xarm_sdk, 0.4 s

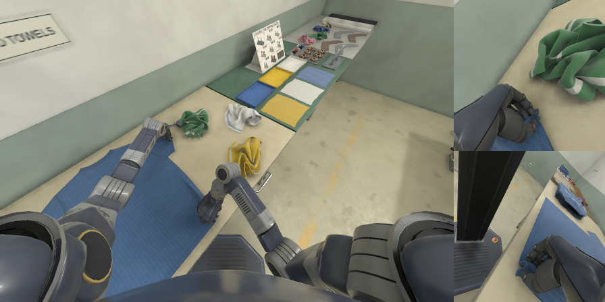R 248 58 815, 0 0 -100, -76 65 0, 7, tips 16 37 123, 20 59 124, 4 61 124, -12 58 122, -28 60 109. L 671 332 815, 1 1 -100, -95 -32 -1, 7, tips 15 -36 123, 21 -57 124, 4 -59 124, -12 -56 122, -28 -58 109. Base. Head 0 54. Camera 105 1 1482, 58 0 -81, 0 -100 0
right.set_servo_cartesian([248.3, 58.1, 814.5, 180.0, 0.3, -130.2])
right.set_gripper_position(66)
right.move_thumb(15.6, 37.4, 122.6)
right.move_index(20.4, 58.9, 124.0)
right.move_middle(3.8, 60.7, 124.1)
right.move_ring(-12.4, 57.7, 121.8)
right.move_little(-27.7, 59.6, 109.2)
left.set_servo_cartesian([671.2, 331.8, 814.7, -179.4, 0.1, -71.3])
left.set_gripper_position(63)
left.move_thumb(15.3, -36.2, 122.8)
left.move_index(21.0, -57.3, 124.2)
left.move_middle(4.1, -59.3, 124.3)
left.move_ring(-12.4, -56.3, 121.9)
left.move_little(-27.6, -58.1, 109.1)
base.move(0.0, 0.0, 0.0)
head.move(0.0, 54.4)

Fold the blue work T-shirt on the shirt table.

right.set_servo_cartesian([240.1, 64.0, 811.8, 180.1, 0.2, -130.3])
right.set_gripper_position(0)
right.move_thumb(19.9, 68.5, 107.0)
right.move_index(19.6, 41.4, 117.6)
right.move_middle(4.8, 51.6, 120.9)
right.move_ring(-12.4, 55.4, 121.8)
right.move_little(-27.6, 57.4, 109.2)
left.set_servo_cartesian([670.2, 331.6, 810.6, -179.6, 0.2, -71.3])
left.set_gripper_position(0)
left.move_thumb(19.5, -67.9, 107.9)
left.move_index(20.0, -40.1, 117.2)
left.move_middle(4.1, -49.4, 120.3)
left.move_ring(-12.4, -54.3, 121.9)
left.move_little(-27.5, -55.8, 109.1)
base.move(0.2, -0.1, 0.0)
head.move(0.1, 54.4)
